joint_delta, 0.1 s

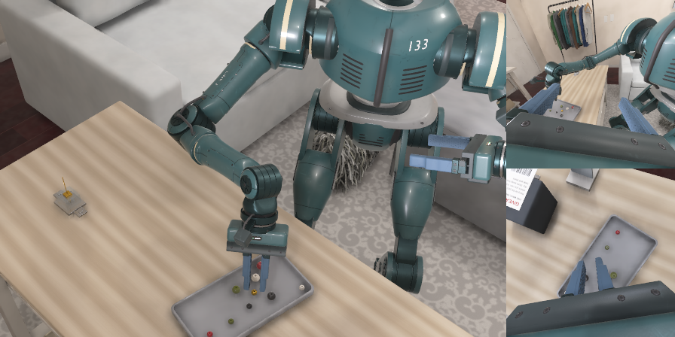R joints 56 33 -52 96 -134 88 40, 573 -166 98, 43 6 -90, 12 -99 0, 20. L joints 43 34 -12 111 -59 87 -57, 377 102 335, -20 -95 -24, -90 28 -33, 110. Torso joints 284. Base. Camera 1274 7 1119, -69 -18 -70, -25 97 0

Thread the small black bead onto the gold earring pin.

R492504499499497491499500 B500500500
